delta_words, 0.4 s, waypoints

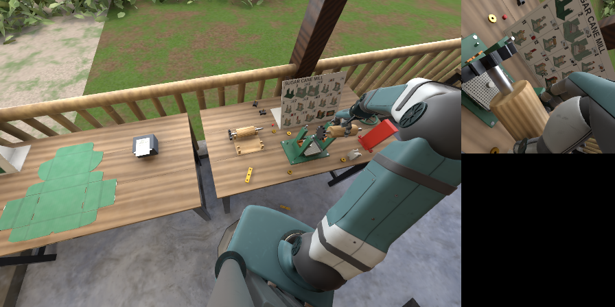R 522 597 460, 37 90 -24, -12 30 95, 48, tips 17 14 125, 22 77 125, 5 77 125. Base. Head 26 61. Camera 1624, 0 87 49, 100 0 0

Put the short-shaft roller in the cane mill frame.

R left 42 down 19 away 59 ccw 7 close 15t502547484i498468490m500482495 B500500500
